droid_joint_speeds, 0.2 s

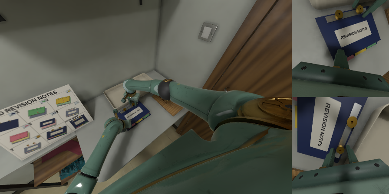R joints 64 12 -83 35 94 -79 -83, 561 -189 43, -1 0 -100, 76 65 -1, 36. L joints 22 -3 -47 76 30 -71 41, 435 -79 37, 36 -37 -86, -46 -87 18, 0. Torso joints 409. Base. Head -31 50. Camera 109 -40 682, 55 -33 -77, -51 -86 0

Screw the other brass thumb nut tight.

[-0.04, 0.01, 0.12, 0.06, -0.11, -0.06, -2.14, 0.67, 0.00, 0.00, 0.00, 0.00, 0.00, 0.00, 0.00, 1.00, 0.000, 0.000, 0.000, 0.00, 0.00, 0.00]
